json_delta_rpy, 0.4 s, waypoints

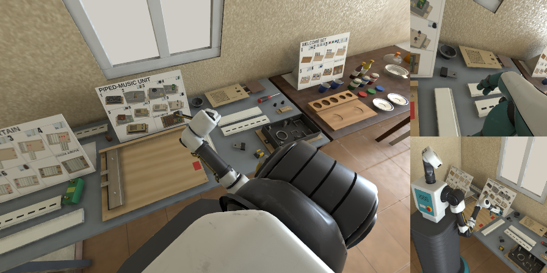R 406 -382 950, 15 -7 -99, 49 -86 14, 86, tips 15 -3 124, 23 98 125, 6 97 125, -10 40 66, -21 39 60. Base. Head -42 54. Camera 44 -53 1542, 44 -39 -81, -67 -74 0

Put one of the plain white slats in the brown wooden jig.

{"arm": {"position": {"x": 0.4, "y": -1.3, "z": -15.3}, "rotation": {"roll": 2.4, "pitch": 0.1, "yaw": -13.2}, "grip": 0.80, "thumb": {"thumb_x": -0.1, "thumb_y": 3.6, "thumb_z": 0.2}, "index": {"index_x": 0.0, "index_y": -4.1, "index_z": 1.1}, "middle": {"middle_x": 0.0, "middle_y": -3.0, "middle_z": 0.0}, "ring": {"ring_x": -1.0, "ring_y": 0.0, "ring_z": 0.0}, "little": {"little_x": 0.0, "little_y": 0.0, "little_z": -1.0}}}
